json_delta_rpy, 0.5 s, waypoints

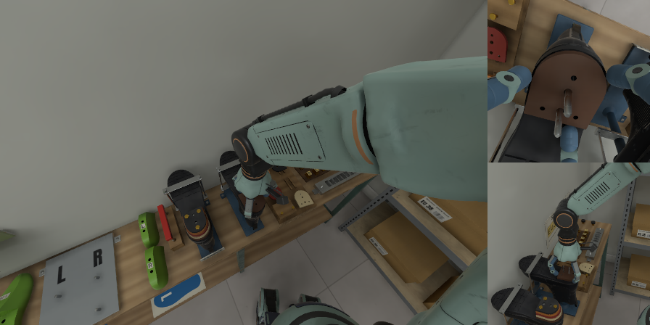R 298 232 1004, 2 0 -100, -44 90 -1, 72, tips 0 -45 147, 40 22 146, -36 22 146. Base. Camera 45 220 1520, 59 9 -80, 14 -99 0

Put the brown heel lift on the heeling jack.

{"arm": {"position": {"x": 0.0, "y": 0.0, "z": 25.0}, "rotation": {"roll": -0.5, "pitch": 0.4, "yaw": 0.0}, "grip": 0.53, "thumb": {"thumb_x": 0.0, "thumb_y": -0.6, "thumb_z": 0.0}, "index": {"index_x": -0.4, "index_y": 0.2, "index_z": 0.0}, "middle": {"middle_x": -2.5, "middle_y": 1.0, "middle_z": 1.1}}, "base": {"forward": 0.4, "left": 0.2, "turn_left": 0.0}}
